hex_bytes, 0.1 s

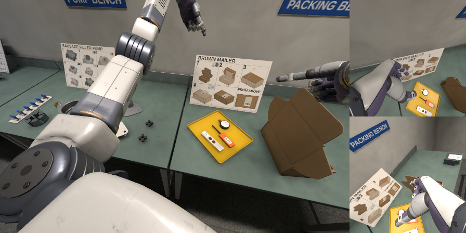R 336 191 304, -24 64 73, 97 21 13, 72, tips 15 -12 123, 15 105 124, 6 44 75, -10 41 66, -21 39 60. L 122 155 637, 50 71 -48, -24 -42 -87, 32, tips 15 -14 125, 15 -80 125, 6 -43 74, -10 -40 66, -21 -39 60. Base. Head 34 47. Camera 580, 0 74 68, 100 0 0

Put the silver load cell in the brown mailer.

7B97EC8B47D1829898423800800800800800800800800800800800800800800800800800800800800800AA5800800800800800800800800800800800800800800800800800800800800
